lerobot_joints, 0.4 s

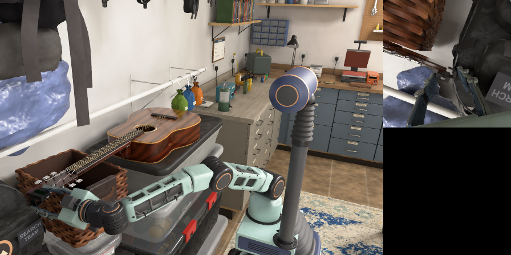R joints -69 58 -13 41 -75 64 59, 598 588 1056, 99 -7 -13, -2 80 -60, 57. Torso joints 178. Camera -148 1193 1622, 37 -86 -35, -91 -41 3
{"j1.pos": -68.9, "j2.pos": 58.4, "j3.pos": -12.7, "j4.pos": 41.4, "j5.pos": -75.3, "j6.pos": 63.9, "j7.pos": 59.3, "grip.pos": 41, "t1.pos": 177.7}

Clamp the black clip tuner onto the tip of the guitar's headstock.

{"j1.pos": -68.9, "j2.pos": 58.5, "j3.pos": -12.7, "j4.pos": 41.6, "j5.pos": -75.4, "j6.pos": 63.9, "j7.pos": 59.6, "grip.pos": 33, "t1.pos": 177.7}
